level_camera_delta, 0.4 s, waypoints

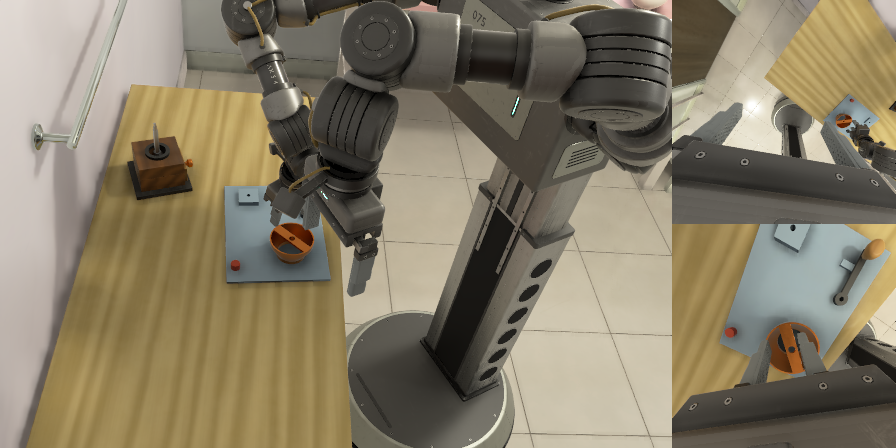R 7 1080 1075, -13 98 13, 69 0 72, 38. L 70 641 580, 0 100 0, -48 0 88, 110. Base. Camera 1194, 8 71 70, 99 -11 0

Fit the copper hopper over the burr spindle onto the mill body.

R528538481501493501500 L500500500 B500500500
